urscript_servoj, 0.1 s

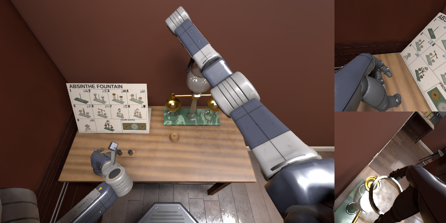R joints -10 80 -39 23 2 -109 101, 660 -146 388, 0 0 -100, 8 -100 0, 96, tips 16 -8 124, 24 105 125, 6 105 126, -10 41 60, -21 39 54. L joints -56 -29 17 107 -48 -80 156, 372 263 175, 71 0 -71, 0 -100 0, 26, tips 15 -18 124, 15 -75 126, 6 -44 74, -10 -40 66, -22 -39 60. Torso joints 803. Base. Head 0 54. Camera 107 1 835, 59 0 -81, 0 -100 0
servoj([-0.1809, 1.4038, -0.6732, 0.3986, 0.0362, -1.8943, 1.7638]) # right
rq_move(0) # right
set_thumb([0.016, -0.008, 0.124]) # right
set_index([0.024, 0.105, 0.125]) # right
set_middle([0.006, 0.105, 0.126]) # right
set_ring([-0.010, 0.041, 0.060]) # right
set_little([-0.021, 0.039, 0.054]) # right
servoj([-0.9754, -0.5075, 0.2966, 1.8652, -0.8395, -1.4039, 2.7228]) # left
rq_move(186) # left
set_thumb([0.015, -0.018, 0.124]) # left
set_index([0.015, -0.075, 0.126]) # left
set_middle([0.006, -0.044, 0.074]) # left
set_ring([-0.010, -0.040, 0.066]) # left
set_little([-0.022, -0.039, 0.060]) # left
set_torso([0.803])
set_base([0.000, 0.000, 0.0000])
set_head([0.0020, 0.9415])

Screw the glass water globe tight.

servoj([-0.1651, 1.3849, -0.6788, 0.4448, 0.0351, -1.8964, 1.7356]) # right
set_thumb([0.015, -0.010, 0.124]) # right
set_middle([0.006, 0.105, 0.125]) # right
set_ring([-0.010, 0.040, 0.064]) # right
set_little([-0.021, 0.039, 0.057]) # right
servoj([-0.9755, -0.5067, 0.2973, 1.8648, -0.8393, -1.4039, 2.7218]) # left
rq_move(187) # left
set_middle([0.007, -0.044, 0.074]) # left
set_little([-0.021, -0.039, 0.060]) # left
set_base([0.000, 0.000, -0.0003])
set_head([0.0045, 0.9407])
